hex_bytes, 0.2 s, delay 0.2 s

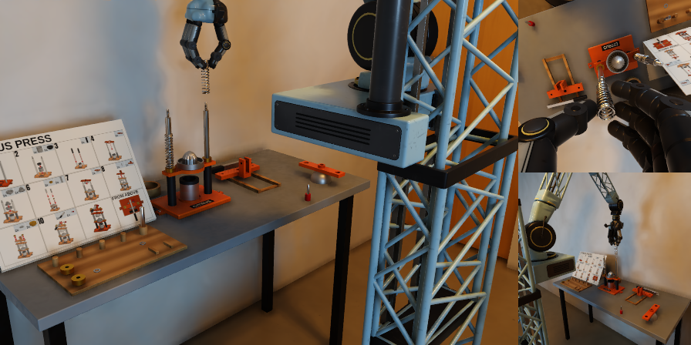R -151 205 1513, -5 100 -2, -91 -6 -42, 19, tips 0 -21 175, 30 16 177, 0 22 178, -30 16 177. Base. Camera 629, 0 34 94, 100 -1 0

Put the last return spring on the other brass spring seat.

7FC7F48A1800800800F81800800800800800800800800800800800800800800800
